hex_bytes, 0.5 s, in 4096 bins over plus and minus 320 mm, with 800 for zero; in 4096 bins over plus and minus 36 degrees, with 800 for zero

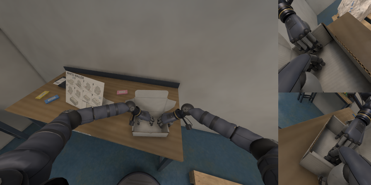R 189 655 326, 0 100 -1, -100 0 3, 24, tips 15 31 123, 21 69 125, 4 70 125, -12 75 121, -28 67 109. L 46 665 352, 0 100 1, -100 0 3, 79, tips 15 2 124, 21 -95 124, 4 -89 123, -13 -94 122, -27 -95 107. Base. Head 6 43. Camera 1480, 0 69 73, 100 0 0

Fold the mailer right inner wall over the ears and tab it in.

8017DF7EE5F38027F5F038038287F58037D97F57FF7DC7FC8007E78008007EF80080080080080080080031D800800800800800800800800800800800800800800800800800800800800
